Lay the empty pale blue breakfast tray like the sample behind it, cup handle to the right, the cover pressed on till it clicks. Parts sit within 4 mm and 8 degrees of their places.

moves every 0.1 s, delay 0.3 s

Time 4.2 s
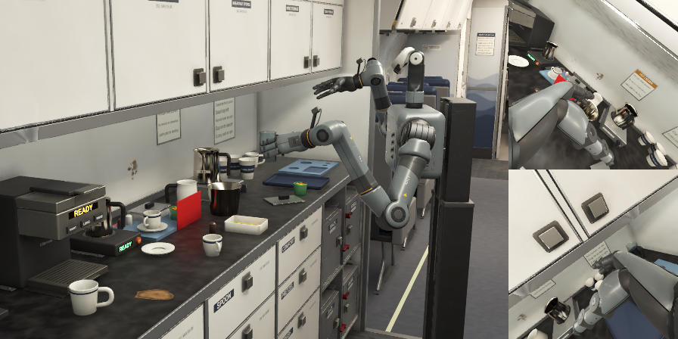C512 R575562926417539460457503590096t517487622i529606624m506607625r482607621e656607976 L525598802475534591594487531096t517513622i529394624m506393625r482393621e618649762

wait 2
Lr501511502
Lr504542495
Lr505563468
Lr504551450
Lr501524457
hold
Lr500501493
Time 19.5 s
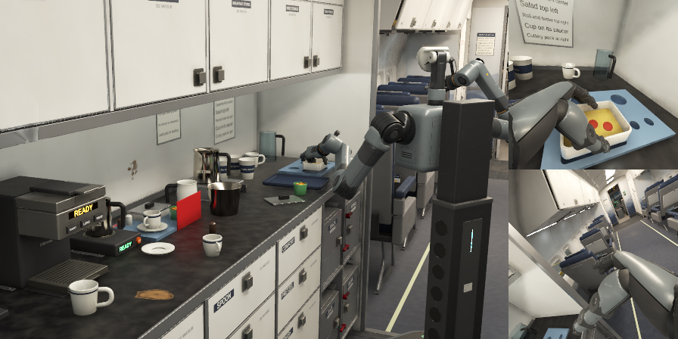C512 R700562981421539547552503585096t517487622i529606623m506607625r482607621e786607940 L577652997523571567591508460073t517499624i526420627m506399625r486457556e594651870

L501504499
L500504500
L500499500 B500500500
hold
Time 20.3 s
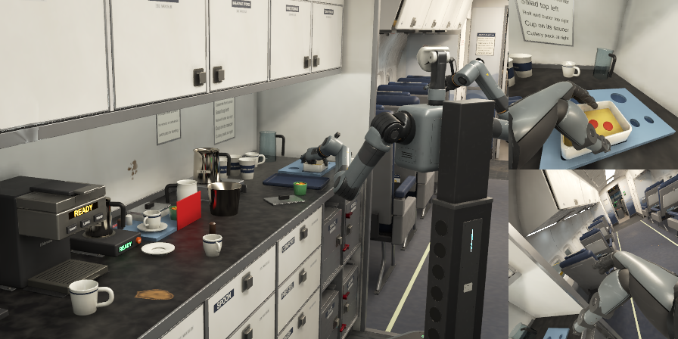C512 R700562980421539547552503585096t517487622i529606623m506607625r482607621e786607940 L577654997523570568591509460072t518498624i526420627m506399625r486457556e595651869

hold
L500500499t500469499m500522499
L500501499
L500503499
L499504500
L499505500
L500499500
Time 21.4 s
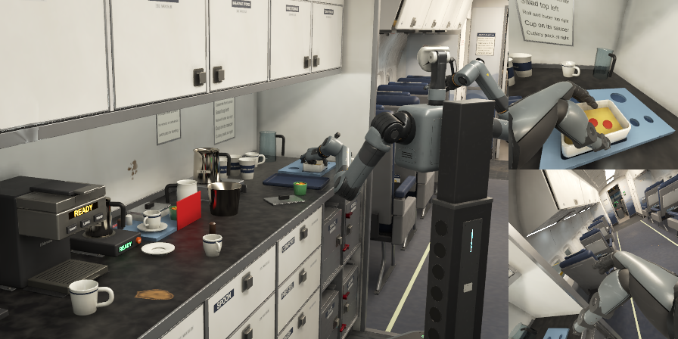C512 R700562980421539547552503585096t517487622i529606623m506607625r482607621e786607940 L577654997523570568591508460071t518495625i526420627m506396624r486457556e595652869

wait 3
L500498499
hold
L500498499
L499497500
hold
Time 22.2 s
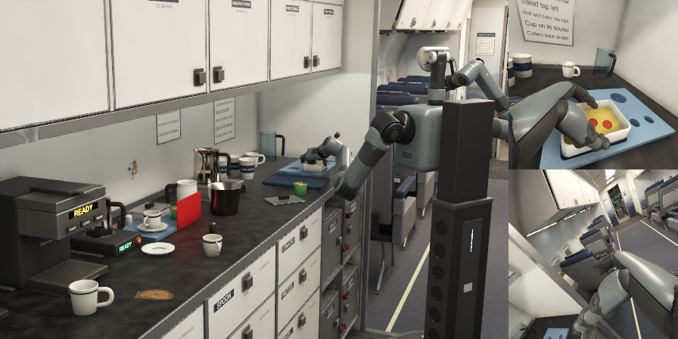C512 R700562980421539547552503585096t517487622i529606623m506607625r482607621e786607940 L577653996523570568591508460071t518495625i526420627m506396624r486457556e595652869

L499499500t502472498
L500500500
L500500500
L501500500
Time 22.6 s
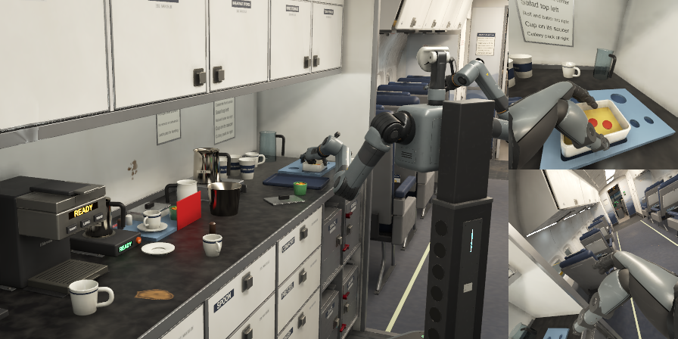C512 R700562980421539547552503585096t517487622i529606623m506607625r482607621e786607940 L577653997523570568591509460071t517495625i526420627m506396624r486457556e595651869

L500501499
L500501499
hold
L500500500
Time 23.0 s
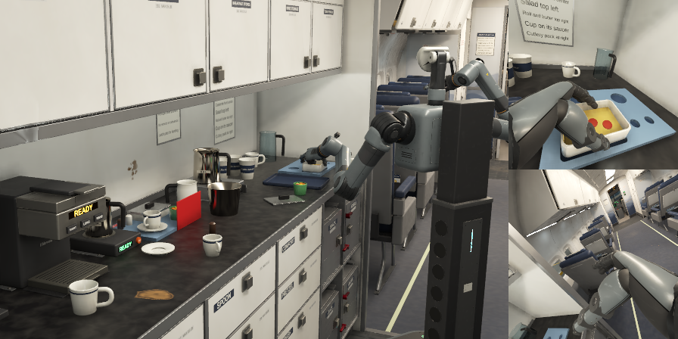C512 R700562981421539547552503585096t517487622i529606623m506607625r482607621e786607940 L577654997523570568591509460071t518495625i526420627m506396624r486457556e595652869

L500501500
hold
L500501500
hold
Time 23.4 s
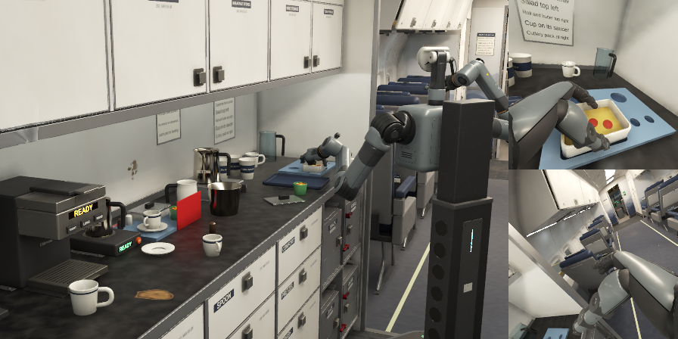C512 R700562980421539547552503585096t517487622i529606623m506607625r482607621e786607940 L577654997523570568591509460071t518495625i526420627m506396624r486457556e595652869

L500501499501500501500
L500502499501501501500
hold
hold
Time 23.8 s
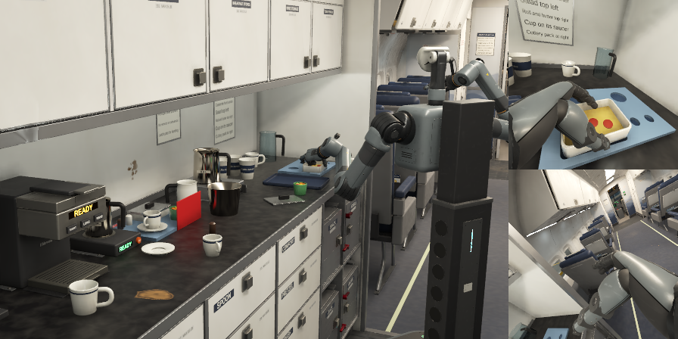C512 R700562980421539547552503585096t517487622i529606623m506607625r482607621e786607940 L577655997523570568591509460071t518495625i526420627m506396624r486457556e596652868

L500501500500500500500
hold
L500500500501500499500
L500499500500500500500
hold
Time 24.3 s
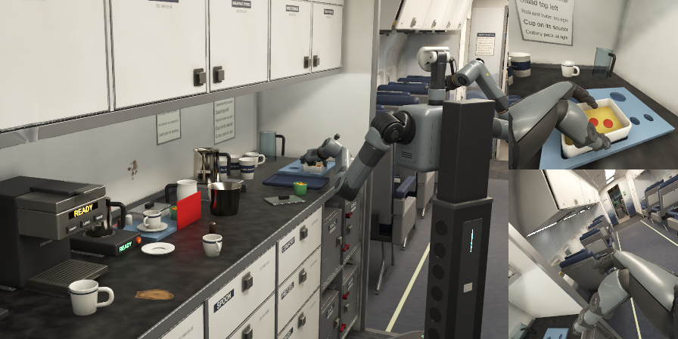C512 R700562980421539547552503585096t517487622i529606623m506607625r482607621e786607940 L577655997523569568591509459071t520495625i526420627m506396624r486457556e595652868

hold
hold
hold
L500500499
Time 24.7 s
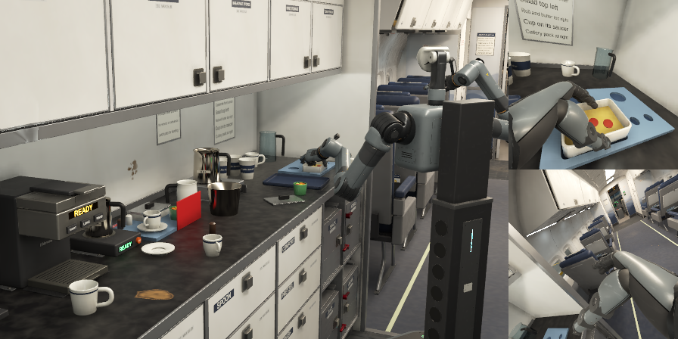C512 R700562980421539547552503585096t517487622i529606623m506607625r482607621e786607940 L577655997524569568591509459071t520495625i526420627m506395624r486457556e595652868

L499500498
hold
L500502498
L500502499
L500502499
L500503499
L500504499t499473498
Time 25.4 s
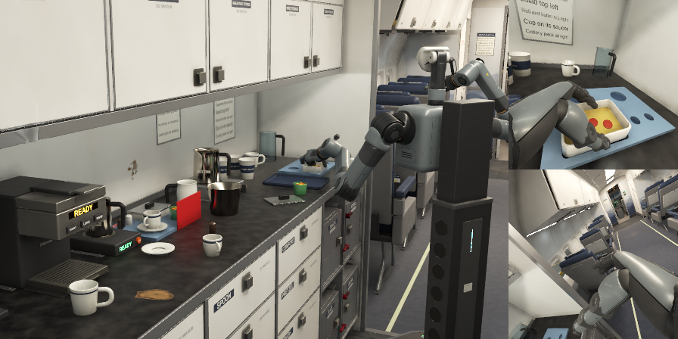C512 R700562981421539547552503585096t517487622i529606623m506607625r482607621e786607940 L577656996524569568591509459071t519495625i526420627m506395624r486457556e595652867

L500499500
L499499500
hold
hold
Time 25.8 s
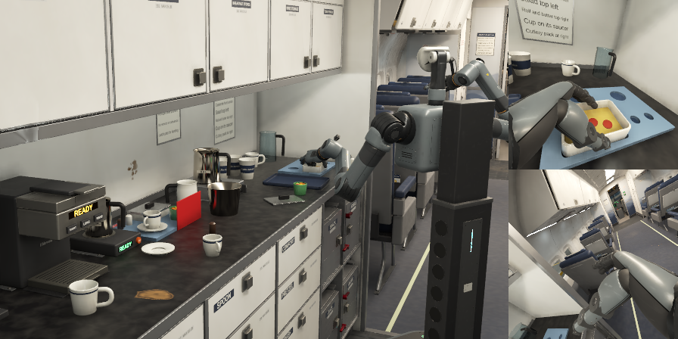C512 R700562980421539547552503585096t517487622i529606623m506607625r482607621e786607940 L577656996524569568591509459071t519495625i526420627m506395624r486457556e596652867

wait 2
Lt499481500m500518501
Lt500494500m500505501
Lt500501500i500499500m500499500
Lt500501500i500498500m500499500
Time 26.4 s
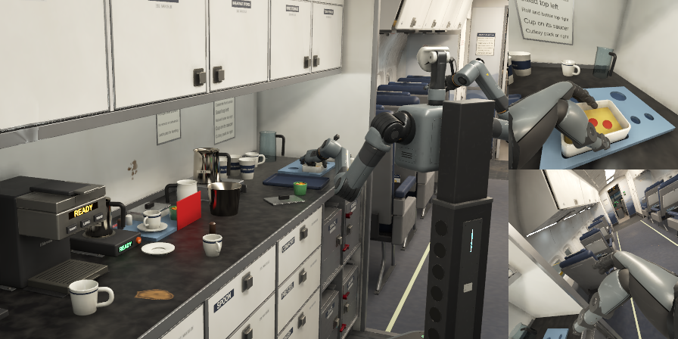C512 R700562980421539547552503585096t517487622i529606623m506607625r482607621e786607940 L577656996524569568591509459072t519496625i526420627m506394624r486457556e596652867

Lt500502500i500497500m500499500
Lt500502500i500497499m500499500
Lt500507500i501494499r500501502
Lt499512498i501487498r500501505
Lt499511498i502483499m500500501r500501505
Lt499508498i501486500m500501501r500501505
Li501491499r500501505
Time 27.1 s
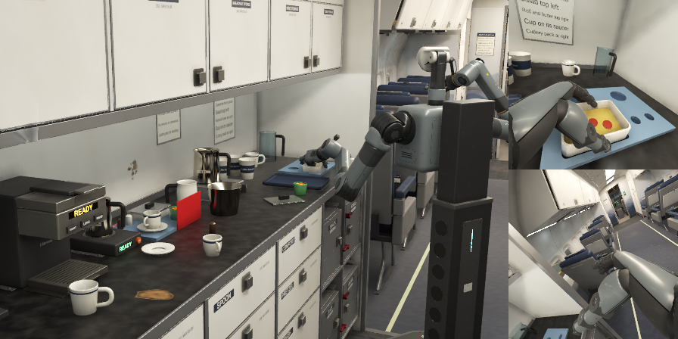C512 R700562980421539547552503585096t517487622i529606623m506607625r482607621e786607940 L577656996523569568591509459082t519502625i527414626m506392624r487458558e596652867

Li501494498r500501505
hold
Lt500501500
hold
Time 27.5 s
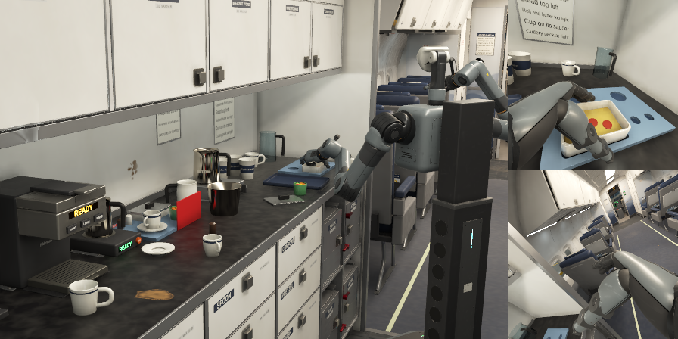C512 R700562980421539547552503585096t517487622i529606623m506607625r482607621e786607940 L577656996523569568591509459096t517512622i529398625m506392625r487459564e596652867

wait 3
R500499500
R500494500e500494500 L500495500e500494500
R500486500e500486500 L500486500e500486500
R500479499e500479500 L500478500e500480500
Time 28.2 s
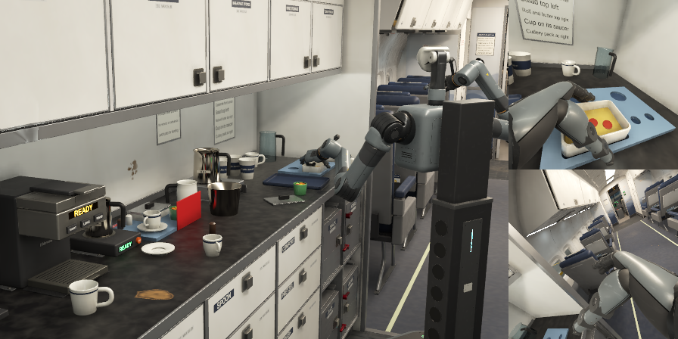C512 R700562980421539547552503585096t517487622i529606623m506607625r482607621e786607940 L577656996523569568591509459096t517513622i529397625m506393625r487460567e596652867

R500476499e500476501 L500476499e500478501
R500477499e500478500 L500478500e500478500
R500484500e500484498 L500484500e501481499
R500493500 L500492500e501489499
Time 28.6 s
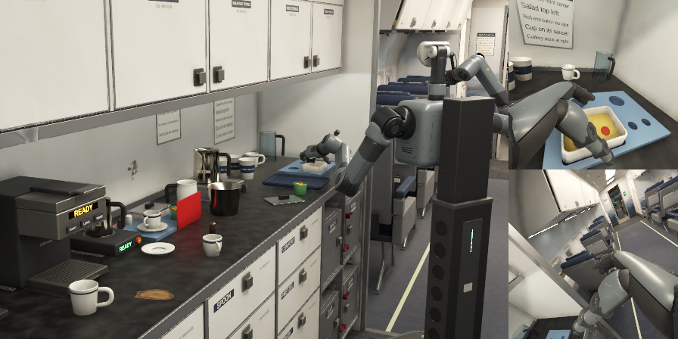C512 R700554980421539547552503585096t517487622i529606623m506607625r482607621e786599940 L577647996523569568591509459096t517513622i529397625m506393625r487460567e596645867

hold
hold
hold
hold
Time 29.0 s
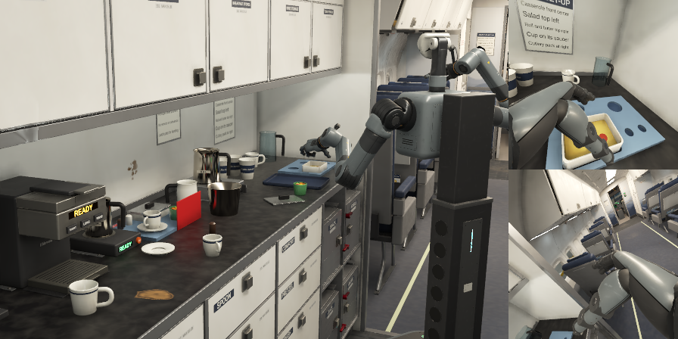C512 R700550980421539547552503586096t517487622i529606623m506607625r482607621e786595940 L577643996523569568591509459096t517513622i529397625m506393625r487460567e596640867

R500499500 L494488491500497500500t500496501i500501500m500502500
L488477481500495500500t500490502i499506500m500508500
L483470472499493500500t499485502i499510500m500512500
L479468467499491500500i499508499m500512500
L476471463499490499500t500493500i499508499m500512500e492499483
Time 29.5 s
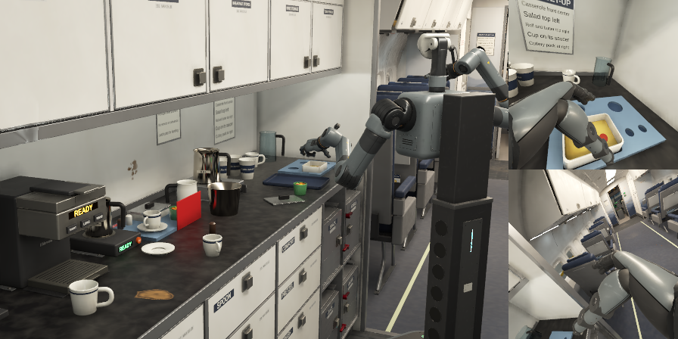C512 R700550981421539547552503585096t517487622i529606623m506607625r482607621e786594940 L575640994522569569592509462096t517511622i528400625m506394625r487460567e595640865

L474476461499491499500i499510500m500512500e491499480
L472482458499491500500i499512500m500512500e494500477
L471487457499491500500t500498498i499512500m500512500e498501475
L471494456499491500500t500492500i499511500m500512500e500501472
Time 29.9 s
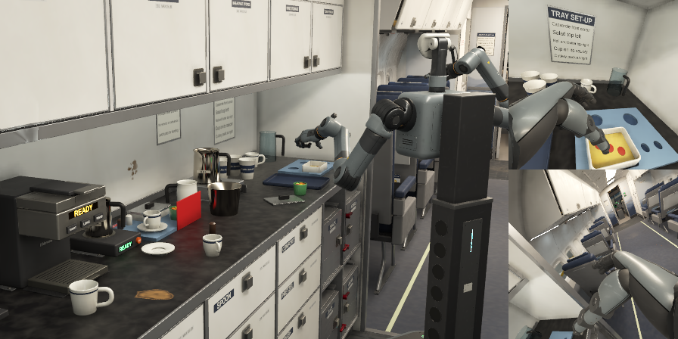C512 R700549980421539547552503586096t517487622i529606623m506607625r482607621e786595940 L566628979513570570596508474069t517496626i527411625m506410625r487460567e592640858

L471498456499491500500t500489500i500505500m500505500e502501471
L470500455499491500500t500489500i500503500m500505500e503501470
L471500455500491499500t500490500m500502500e504500471
L471500456500491499500t500499499i500503499m500503499e506499472
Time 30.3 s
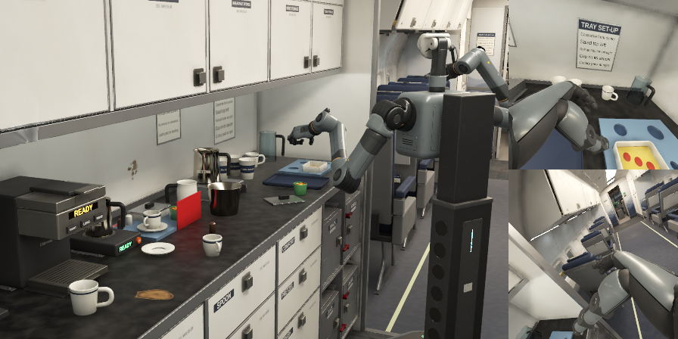C512 R700549980421539547552503586096t517487622i529606623m506607625r482607621e786595940 L553623960504571571599508487050t517492624i526426625m506425625r487460567e592640847

L471499456499491500500t501490498i499507498m500507498r500500498e507498474
L472499455499491500500t500496500i500501500m500501500r500501500e507498475
L472500455499491499500t500492499i500502500m500502500r500500499e507498476
L472500455499491500500t499501501i500496501m500496501r500500501e508498478
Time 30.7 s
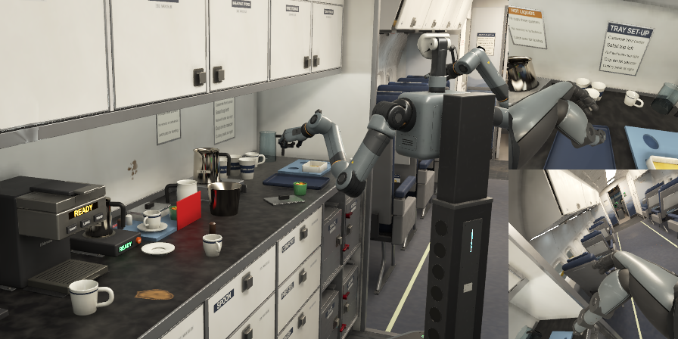C512 R700549980421539547552503586096t517487622i529606623m506607625r482607621e786594940 L540623941495571570600507500038t517483623i526429624m506428624r487460567e595640834

L472500455499491500500e509497479
L472500455500491499500e508497481
L472500455500491499500e507496483
L473500455499491500500e507496484
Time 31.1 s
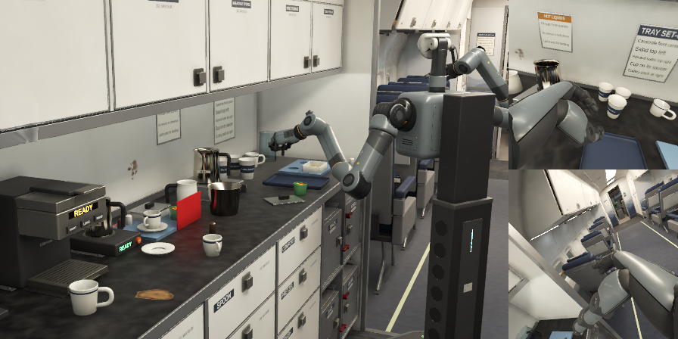C512 R700549980421539547552503586096t517487622i529606623m506607625r482607621e786594940 L528623921487572568599506513031t517477623i526430624m506429624r487460566e599639825

L474499454499491500500e508496485
L477500453499490499500e509497486
L479500452500490499500e510497486
L482500450500491500500e511497485
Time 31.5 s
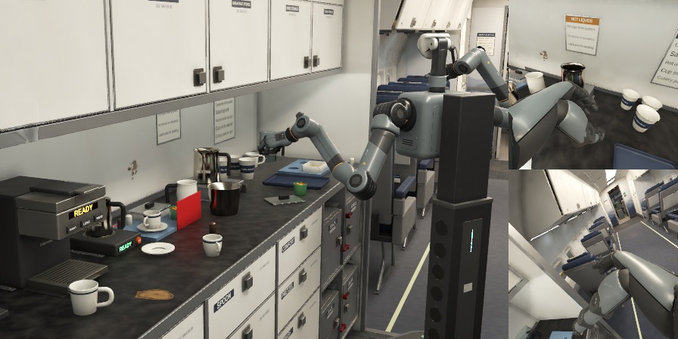C512 R700549980421539547552503586096t517487622i529606623m506607625r482607621e786594940 L516623902479572566597505526035t517479624i526428625m506428624r487460567e602637817

L485500449499491500500e512497485
L488500448499490499500e513497486
L490500448499490499500e514496487
L493500448500491499500e516496487
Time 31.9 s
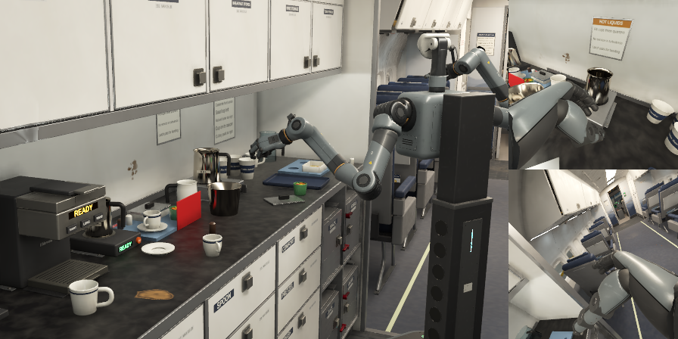C512 R700550980421539547552503585096t517487622i529606623m506607625r482607621e786594940 L508623880471573562592504538035t517479624i526428625m506428624r487460567e607636811

L496500448500491500500e517497487
L499500447500491500500e518497488
L500500447499491499500e517496489
L499499447499491499500e515495490
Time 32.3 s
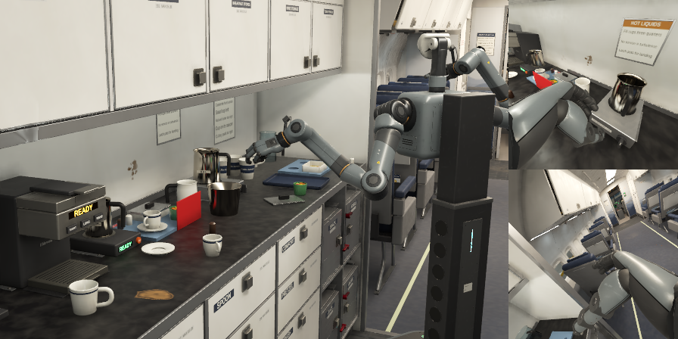C512 R700549980421539547552503585096t517487622i529606623m506607625r482607621e786594940 L504623857463573557586503551035t517479624i526428625m506428624r487460567e614634805

L498500447500491499500e513495491
L496500447500491499500e510495491
L495500447500491499500e506494491
L492500447499491499500e503494492
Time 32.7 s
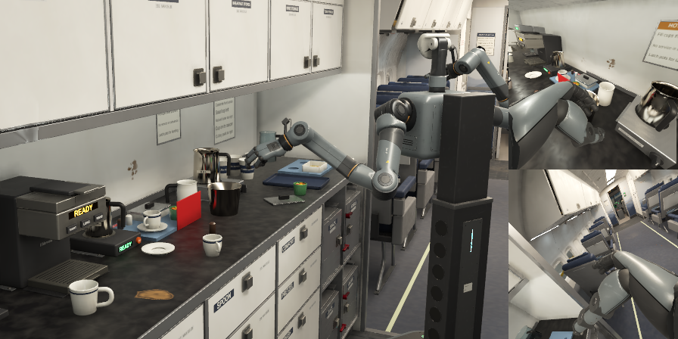C512 R700549980421539547552503585096t517487622i529606623m506607625r482607621e786594940 L504623834457574552579503562035t517479624i526428625m506428624r487460567e620632801

L490500448499491500500e499493493
L487500450500491500500e494493493
L484500450500490499500e489492494
L481504451500490499500e486492496
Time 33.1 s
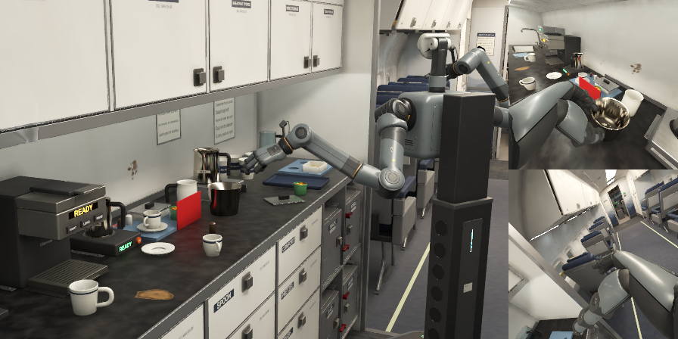C512 R700549980421539547552503586096t517487622i529606623m506607625r482607621e786594940 L501623811452575545570502571035t517479624i526428625m506428624r487460567e622629798

L480508452500491500500
L480514453500491500500
L481518454500490499500
L482523456499490499500
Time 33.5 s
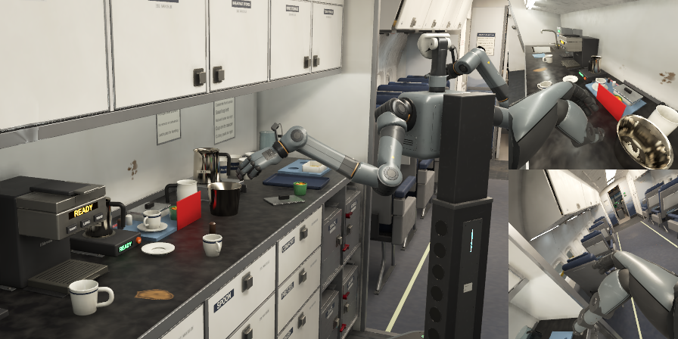C512 R700549980421539547552503586096t517487622i529606623m506607625r482607621e786594940 L494625790447575539560501580035t517479624i526428625m506427625r487460567e616626795

L482525458499490500500
L483527460500491500500
L484526464500492500500
L488521473500493499500
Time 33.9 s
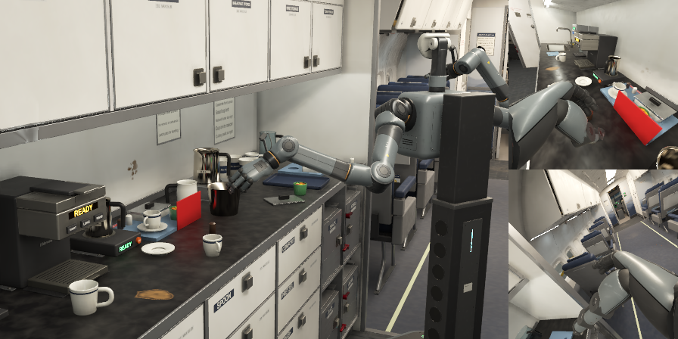C512 R700549980421539547552503586096t517487622i529606623m506607625r482607621e786595940 L486633769443576531549500587035t517479624i526428625m506427625r487460567e609624796

R500500500 L492514483499495500500
L497507492
L499502498500499500500
hold
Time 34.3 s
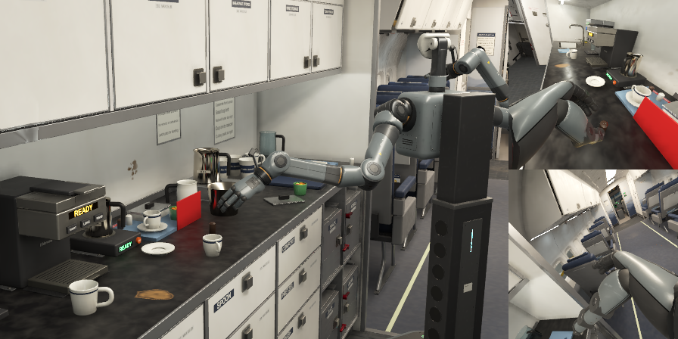C512 R700549980421539547552503586096t517487622i529606623m506607625r482607621e786594940 L480642755441576526539499592035t517479624i526428625m506427625r487460567e602622798

hold
hold
hold
hold
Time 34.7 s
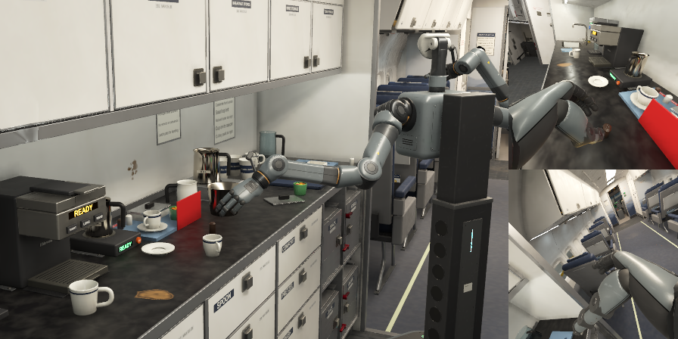C512 R700549980421539547552503585096t517487622i529606623m506607625r482607621e786594940 L480643754440576525538500593035t517479624i526428625m506427625r487460567e601622798

L495507502499500500500
L489515503
L486519504
L487519505e489499506
L489519505
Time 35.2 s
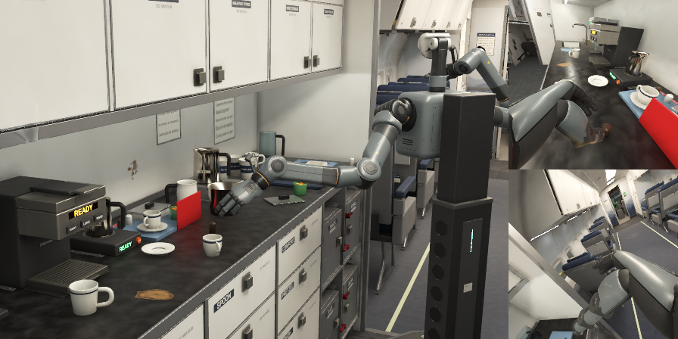C512 R700549980421539547552503585096t517487622i529606623m506607625r482607621e786594940 L478647755440577524538500593035t517479624i526428625m506427625r487460567e599622800

L490517504
L492514503
L494511503t500496500i500503500m500503500
L496506502t500493500i500505500m500505500
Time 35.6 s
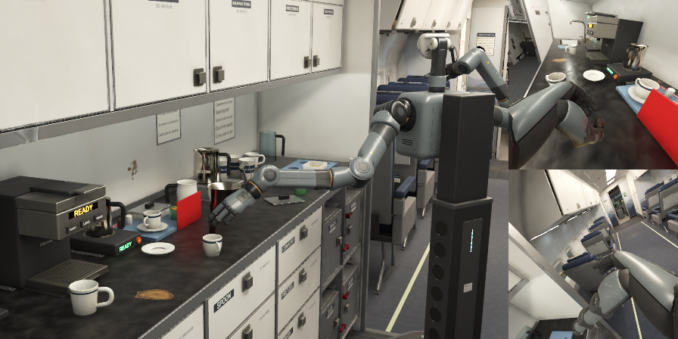C512 R700549980421539547552503585096t517487622i529606623m506607625r482607621e786594940 L473655756440577524538500593035t517479624i526428625m506427625r487460567e594622803

Lm500505500
Lt500495500i500505500m500505500
L501500499t500496500i500505500m500505500
Lt500495500i500505500m500505500
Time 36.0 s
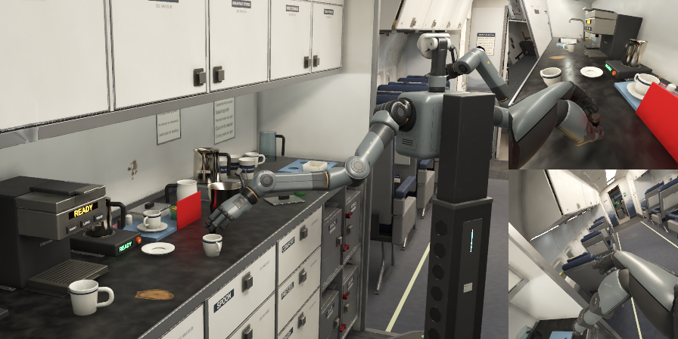C512 R700549980421539547552503585096t517487622i529606623m506607625r482607621e786594940 L471658757440577524538501593025t517473624i525432625m506432625r487460567e592621804

Lt500495500i500505500m500505500
Lt500498500i500501500m500501500
Lt501494498i500503499m500502499r500500499
Lt501489496i500504498m500504497r500500497
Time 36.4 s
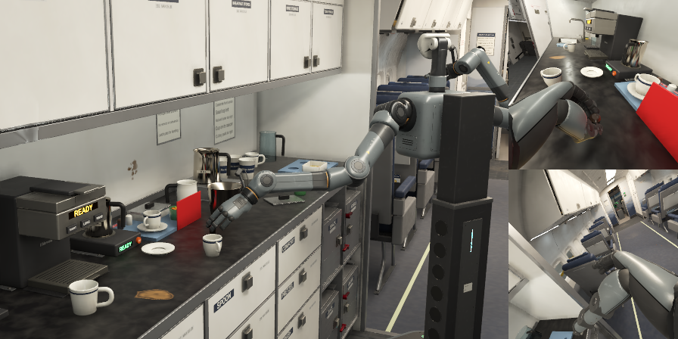C512 R700549980421539547552503585096t517487622i529606623m506607625r482607621e786594940 L471658757440577524538501593017t517470624i525436625m506437625r487460567e592621804

Lt501487496i500506498m500505497
L500499501t501489497r500500497
L501491503t501489497i499507498m500506498r500500497
L503482506500502500500r500500497
L508472515500505500500r500500497
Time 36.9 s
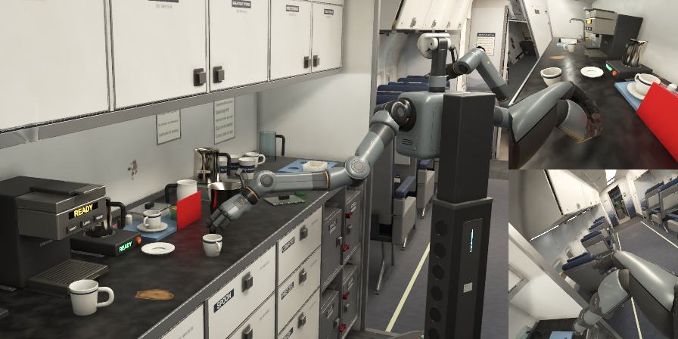C512 R700549980421539547552503585096t517487622i529606623m506607625r482607621e786594940 L471658757440577524538500593015t517469623i525437624m506437624r487460564e592621804

L512465525500507500500
L514461531500508500500r500499497
L515460534500510500500e519499487
L516462536500510500500e518498487
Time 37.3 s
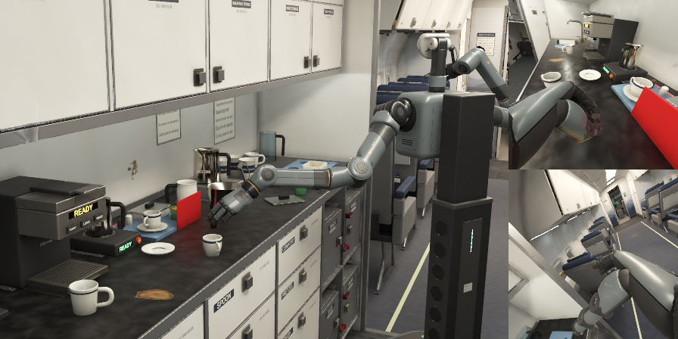C512 R700549980421539547552503585096t517487622i529606623m506607625r482607621e786594940 L473649762441577527542501591015t517469623i525437624m506437624r487460560e598623801

L517465538500510499500r500499499
L518469540500511500500
L520473543500511500500
L521479546501511499500r500499499
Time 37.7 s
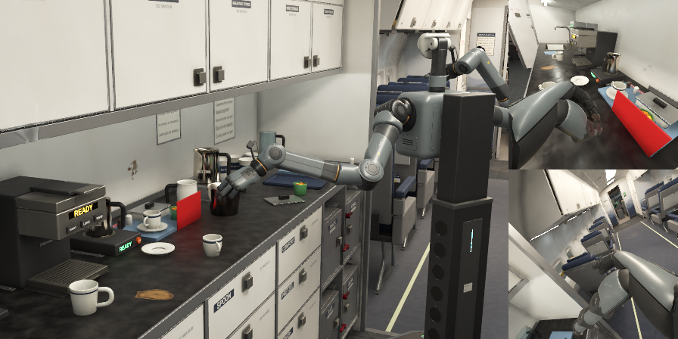C512 R700549980421539547552503585096t517487622i529606623m506607625r482607621e786594940 L479633777445577534553501585015t517469623i525437624m506437624r487459558e605623797

L521485548501511499500e512503498
L521492549500510500500e513505499
L521498549500510500500e513507502
L519500551500510500500e509507504
